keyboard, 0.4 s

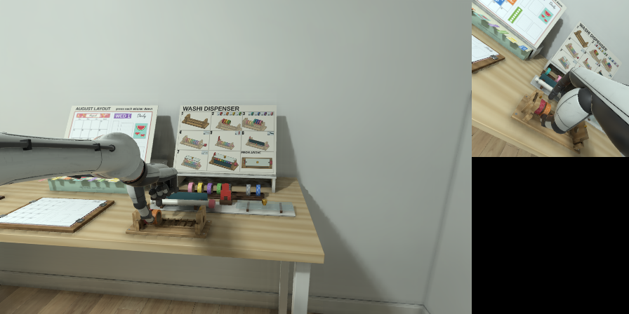R -242 330 670, 3 96 27, 10 -27 96, 27, tips 21 33 176, 21 101 178, 9 61 100, -14 59 87, -30 56 79. Base. Camera 1169, 0 25 97, 100 1 0

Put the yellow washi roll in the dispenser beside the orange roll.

> d18 r37 w43 e1 l2 thumb 0 1 1 middle 0 1 3 ring 0 -3 7 little -1 0 4
